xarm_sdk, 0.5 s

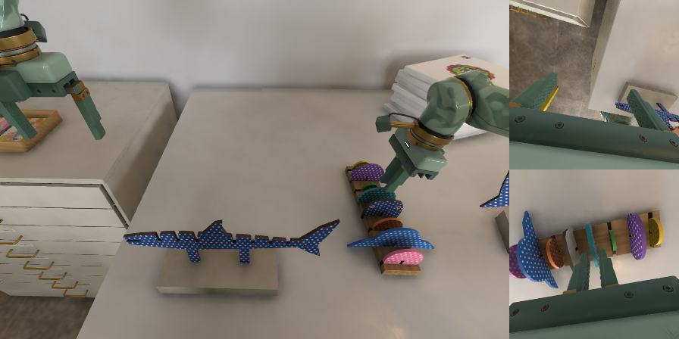R 534 -302 88, 2 17 -98, 100 -3 1, 16. L 504 327 249, 0 0 -100, 0 -100 0, 110. Base. Head 0 43. Camera 158 0 486, 73 0 -69, 0 -100 0
right.set_servo_cartesian([533.8, -301.8, 88.2, 179.3, -10.0, 88.6])
right.set_gripper_position(121)
left.set_servo_cartesian([504.4, 327.2, 248.9, -180.0, 0.1, 0.0])
left.set_gripper_position(850)
base.move(0.0, 0.0, 0.0)
head.move(-0.1, 43.4)

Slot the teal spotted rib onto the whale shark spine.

right.set_servo_cartesian([533.2, -300.0, 71.6, 179.9, -10.0, 88.7])
left.set_servo_cartesian([504.2, 327.3, 249.1, -180.0, 0.0, 0.0])
base.move(0.0, 0.1, 0.0)
